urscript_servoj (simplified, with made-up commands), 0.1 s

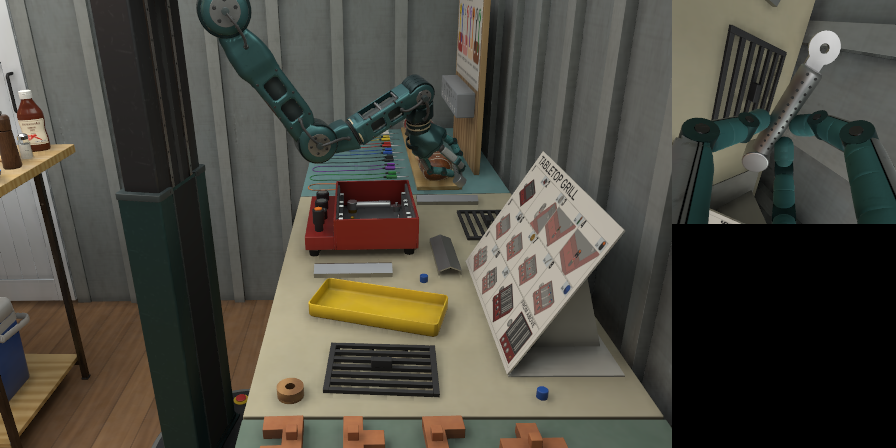R joints -27 26 93 16 -108 23, 555 278 164, 65 34 -68, 74 -7 67, 18, tips 0 -23 152, 13 7 149, -13 7 149. Torso joints 792. Base. Camera 606 -1197 627, -23 89 -39, 97 23 -3
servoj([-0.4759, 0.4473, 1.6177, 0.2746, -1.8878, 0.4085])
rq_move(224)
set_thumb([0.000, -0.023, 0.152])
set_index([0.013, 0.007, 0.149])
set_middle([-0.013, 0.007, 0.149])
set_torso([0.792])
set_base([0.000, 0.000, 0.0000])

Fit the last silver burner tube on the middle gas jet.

servoj([-0.4732, 0.4523, 1.6054, 0.2756, -1.8828, 0.4051])
rq_move(249)
set_thumb([0.000, -0.012, 0.148])
set_index([0.008, 0.004, 0.146])
set_middle([-0.007, 0.004, 0.146])
set_base([-0.043, 0.000, -0.0091])
